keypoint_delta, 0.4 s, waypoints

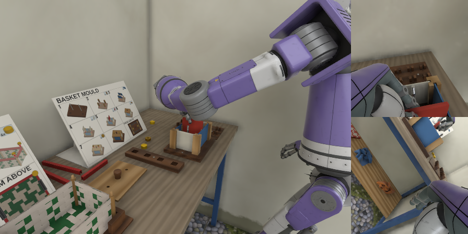R 603 534 876, -6 93 36, -96 -15 25, 96, tips 15 -12 123, 21 106 124, 4 106 125, -13 107 122. L 85 367 923, 41 89 -18, -31 -5 -95, 2, tips 15 -36 125, 24 -51 126, 7 -54 125, -10 -43 56. Base. Camera 1303, 1 36 93, 100 -4 0

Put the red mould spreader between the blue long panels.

Rt500500500i500500500r500500500 L500536500501501505498500496t500487496i500501499m499505498r500500500 B500500500
